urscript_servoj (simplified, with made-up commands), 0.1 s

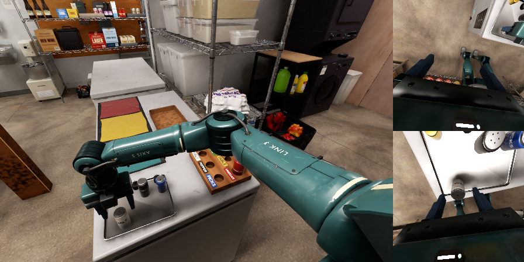R joints 81 2 -97 76 -97 81 -104, 449 64 929, 0 0 -100, 0 -100 0, 64. L joints 131 73 -103 121 -66 106 -129, 333 311 1184, 0 -1 -100, 1 -100 1, 110. Torso joints 459. Base. Head -24 36. Camera 109 -36 1404, 74 -33 -58, -41 -91 0
right: servoj([1.4212, 0.0276, -1.6906, 1.3315, -1.6904, 1.4191, -1.8162])
right: rq_move(106)
left: servoj([2.2883, 1.2766, -1.8057, 2.1154, -1.1524, 1.8419, -2.2585])
left: rq_move(0)
set_torso([0.459])
set_base([0.000, 0.000, 0.0000])
set_head([-0.4177, 0.6202])

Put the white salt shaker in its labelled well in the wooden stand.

right: servoj([1.3842, 0.0199, -1.7162, 1.3062, -1.7181, 1.3811, -1.8244])
set_base([0.000, 0.000, -0.0001])
